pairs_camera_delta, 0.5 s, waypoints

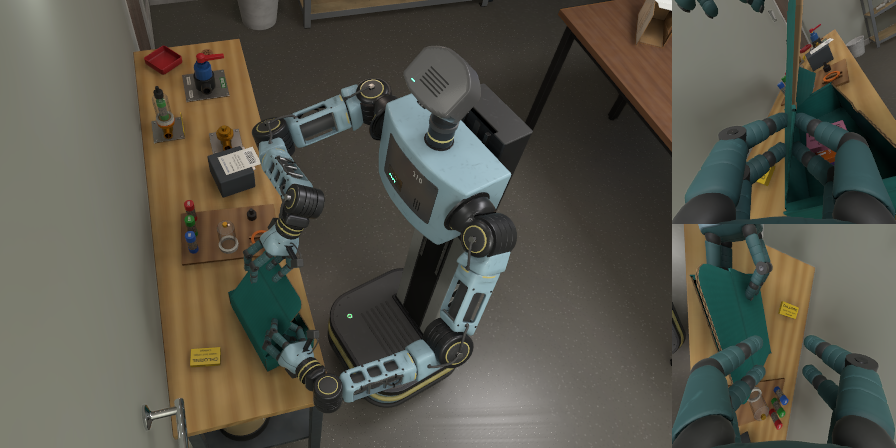R -170 110 1372, -47 72 52, -76 -3 -65, 42, tips 19 -29 131, 19 29 131, -19 29 131, -19 -29 131. L -153 253 1441, -61 -56 56, 67 0 74, 2, tips 18 17 128, 19 -2 128, -19 -3 127, -19 15 129. Base. Camera 1470, 5 -57 -82

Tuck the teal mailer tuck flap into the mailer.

R: position x=-3 y=+32 z=-3 rotation rx=+4.8 ry=-3.8 rz=-2.8 grip=+1 thumb thumb_x=+0 thumb_y=+0 thumb_z=+0 index index_x=+0 index_y=+0 index_z=+0 middle middle_x=+0 middle_y=+1 middle_z=+0 ring ring_x=+0 ring_y=+0 ring_z=+0 | L: position x=-1 y=+1 z=+1 rotation rx=+0.2 ry=+0.2 rz=-0.4 grip=-2 thumb thumb_x=+0 thumb_y=-10 thumb_z=-3 index index_x=+0 index_y=+22 index_z=-15 middle middle_x=+0 middle_y=+19 middle_z=-12 ring ring_x=+0 ring_y=-24 ring_z=-13 | base forward=+0 left=+0 turn_left=+0.0
